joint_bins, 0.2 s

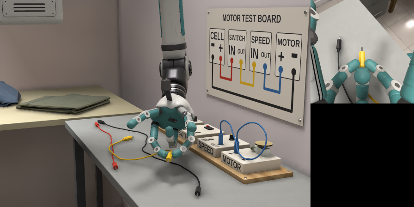R joints 23 68 108 -81 49 -36, 353 -328 69, -35 -66 -66, -17 74 -65, 77, tips 0 -107 138, 111 -36 129, 7 10 144, 12 -17 93, -12 -3 144. Torso joints 872. Base. Camera -40 -1259 383, 35 92 -20, 93 -36 -1

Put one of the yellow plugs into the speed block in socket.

131 107 135 155 101 127 100 128 128 128 128 128 128 128 128 128 128 128 128 128 128 128 128 128 128 128
